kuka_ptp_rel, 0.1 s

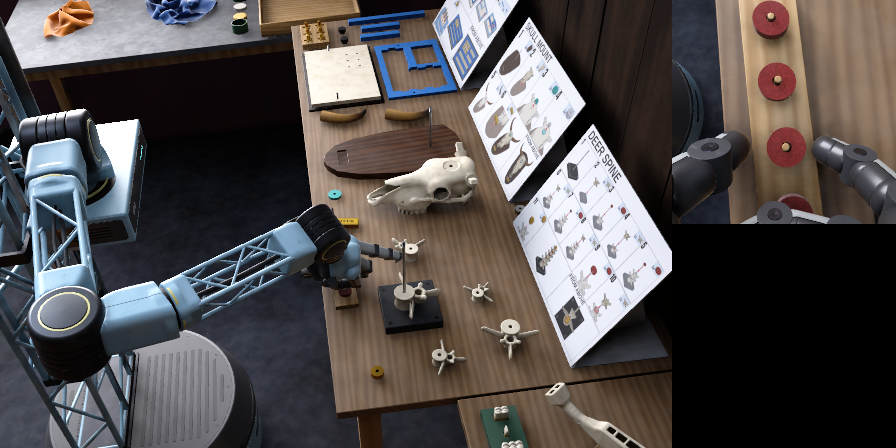R joints 86 93 84 115 106 -66 -146, 596 -179 881, 13 45 -88, 98 -17 6, 45, tips 0 -37 175, 30 125 157, 0 31 178, -30 -25 119. Torso joints 552. Base. Camera 535 -1292 2041, 4 74 -67, 99 -12 -8

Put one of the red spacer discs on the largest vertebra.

GRIP(42.7)
SET_thumb({thumb_x 0.0, thumb_y 6.6, thumb_z 0.6})
SET_middle({middle_x 0.0, middle_y -1.6, middle_z 0.1})
